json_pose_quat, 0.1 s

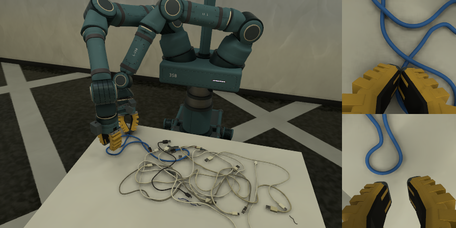R 635 -236 64, 0 0 -100, 42 91 0, 23. L 482 -228 17, 43 26 -86, 53 -85 0, 0. Camera 1243 102 611, -83 -18 -53, -23 97 3
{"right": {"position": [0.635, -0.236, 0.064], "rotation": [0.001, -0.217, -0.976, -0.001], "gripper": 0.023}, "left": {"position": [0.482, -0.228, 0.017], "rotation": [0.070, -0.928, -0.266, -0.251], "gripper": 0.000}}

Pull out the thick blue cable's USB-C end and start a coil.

{"right": {"position": [0.635, -0.237, 0.056], "rotation": [0.001, -0.333, -0.943, -0.001], "gripper": 0.021}, "left": {"position": [0.482, -0.228, 0.015]}}
